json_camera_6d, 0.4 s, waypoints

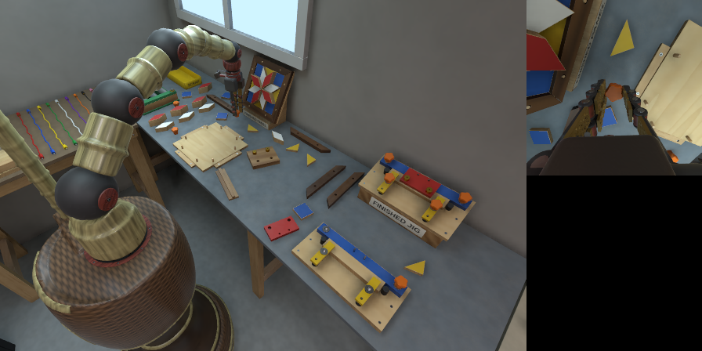R -129 -316 1346, 1 69 72, -35 68 -65, 29. Base. Camera 820, -1 -70 -71
{"arm": {"position": [-0.129, -0.316, 1.346], "rotation": [0.938, 0.242, -0.247, -0.346, 0.679, -0.648], "gripper": 0.029}, "base": [0.000, 0.000, 0.000]}

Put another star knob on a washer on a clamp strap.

{"arm": {"position": [-0.101, -0.305, 1.274], "rotation": [0.992, 0.084, -0.091, -0.123, 0.712, -0.691], "gripper": 0.019}, "base": [0.000, 0.000, 0.000]}
